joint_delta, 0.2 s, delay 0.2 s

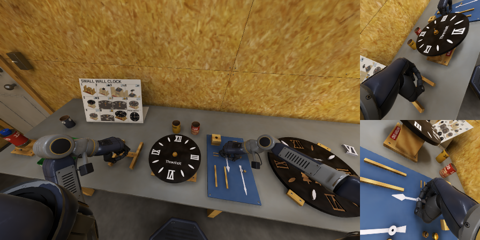R joints 59 73 -109 83 110 -45 -62, 477 -198 6, 1 2 -100, 33 94 2, 1, tips 18 34 107, 19 56 108, 6 43 69, -10 40 62, -21 40 55. L joints 87 24 -46 126 60 -113 -36, 331 302 144, 0 0 -100, -82 57 0, 0, tips 17 -40 105, 19 -51 108, 7 -44 68, -10 -41 60, -22 -40 55. Torso joints 650. Base. Camera 113 12 634, 70 10 -70, 15 -99 0

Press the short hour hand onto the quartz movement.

R504510506512500494510499t500506497i501493497m500500495r500501496l500500497 L500500500500500500500501t500499500i501502499m500500500r500500500l501500499 B500500500
